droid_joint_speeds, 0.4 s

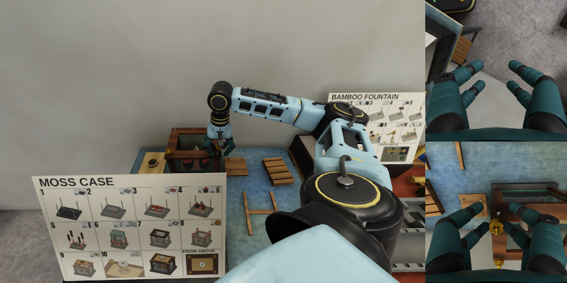R joints 65 74 -62 116 85 -96 -12, 420 -323 218, 1 -1 -100, 62 79 0, 36, tips 18 -26 131, 19 26 131, -19 18 131, -19 -18 131. L joints 124 76 -122 103 -83 88 109, 444 393 252, 1 0 -100, 10 100 0, 36, tips 19 26 131, 19 -26 131, -19 -26 131, -19 26 131. Torso joints 751. Base. Head -39 44. Camera 117 -51 655, 56 -45 -70, -62 -78 0

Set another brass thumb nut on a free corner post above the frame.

[-0.03, -0.01, -0.01, 0.04, 0.00, 0.05, 0.04, 0.68, 0.000, 0.000, 0.000, 0.000, 0.000, 0.000, 0.000, 0.000, 0.000, 0.000, 0.000, 0.000, 0.00, 0.00, 0.00, 0.00, 0.00, 0.00, 0.00, 0.68, 0.000, 0.000, 0.000, 0.000, 0.000, 0.000, 0.000, 0.000, 0.000, 0.000, 0.000, 0.000, 0.000, 0.000, 0.000, 0.000, 0.00, 0.00]
